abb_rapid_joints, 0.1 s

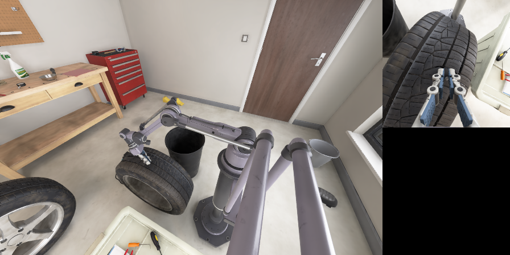R joints -7 81 133 2 115 -21, 514 73 679, -42 -3 -90, -44 88 18, 9. Camera 36 403 1396, 33 -69 -64, -90 -43 0
MoveAbsJ [-7.4,81.1,132.6,1.7,115.2,-21.0], vmax, fine, tool0;
g_MoveTo 8.6;

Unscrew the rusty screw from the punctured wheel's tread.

MoveAbsJ [-7.4,81.7,133.0,1.4,114.5,-21.0], vmax, fine, tool0;
g_MoveTo 0.0;
